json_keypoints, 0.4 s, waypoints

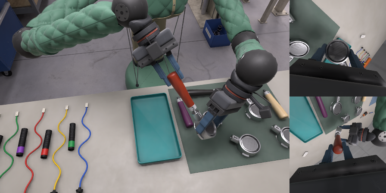R 813 -247 1105, 62 37 -69, 3 87 49, 29. L 933 -174 986, 21 -50 -84, 17 -83 54, 69. Camera 1113 -421 1506, -55 16 -82, 31 95 -2
{"right": {"points": [739.1, -291.0, 1187.7, 812.9, -267.8, 1092.8, 814.1, -225.4, 1116.6]}, "left": {"points": [908.1, -113.8, 1087.2, 940.7, -210.8, 1010.3, 925.1, -137.3, 962.5]}}

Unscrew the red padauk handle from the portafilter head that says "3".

{"right": {"points": [736.9, -290.8, 1188.2, 817.9, -254.9, 1106.7, 806.8, -238.4, 1105.3]}, "left": {"points": [907.9, -113.2, 1087.5, 939.1, -206.8, 1008.6, 925.9, -141.5, 965.7]}}
